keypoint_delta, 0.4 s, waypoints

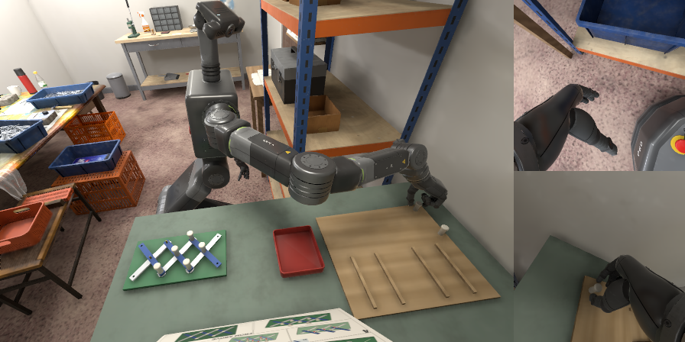R 484 591 502, -1 100 0, 99 1 -14, 14, tips 15 26 125, 15 68 126, 6 44 74, -10 40 66, -21 39 60. L -169 1125 1252, -18 84 -52, -45 -54 -71, 96, tips 15 12 123, 21 -106 124, 4 -106 125, -13 -107 122, -28 -104 102. Base. Camera 1472, -4 65 76, 100 6 0

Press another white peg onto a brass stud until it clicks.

R500508500505500499496499500t500503500i500497500m500500499r500500499l500499499 L500500500500501501500501501 B500500500
